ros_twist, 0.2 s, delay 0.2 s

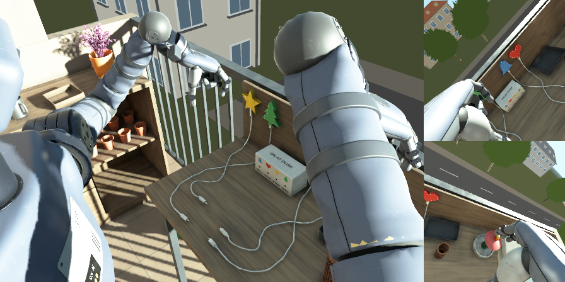R 539 0 1299, 0 0 -100, 100 0 0, 96, tips 15 -12 123, 21 106 124, 4 106 125, -13 107 122, -28 104 102. L 394 433 1197, 1 -2 -100, -100 -10 0, 45, tips 15 -3 126, 15 -84 119, 6 -43 75, -10 -40 66, -21 -39 60. Base. Camera 275 -327 1638, 12 79 -61, 98 -21 -7

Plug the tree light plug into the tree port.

right_twist: {linear: {x: 0.000, y: 0.000, z: 0.000}, angular: {x: 0.00, y: 0.00, z: 0.00}}
right_gripper: {position: 0.096}
right_thumb: {thumb_x: 0.000, thumb_y: 0.000, thumb_z: 0.000}
right_index: {index_x: 0.000, index_y: 0.000, index_z: 0.000}
right_middle: {middle_x: 0.000, middle_y: 0.000, middle_z: 0.000}
right_ring: {ring_x: 0.000, ring_y: 0.000, ring_z: 0.000}
right_little: {little_x: 0.000, little_y: 0.000, little_z: 0.000}
left_twist: {linear: {x: -0.044, y: 0.010, z: -0.249}, angular: {x: -0.03, y: 0.03, z: 0.31}}
left_gripper: {position: 0.028}
left_thumb: {thumb_x: 0.000, thumb_y: -0.047, thumb_z: -0.064}
left_index: {index_x: 0.004, index_y: 0.047, index_z: 0.002}
left_middle: {middle_x: 0.000, middle_y: 0.000, middle_z: 0.000}
left_ring: {ring_x: 0.000, ring_y: 0.000, ring_z: 0.000}
left_little: {little_x: 0.000, little_y: 0.000, little_z: 0.000}
cmd_vel: {linear: {x: 0.000, y: 0.000}, angular: {z: 0.00}}
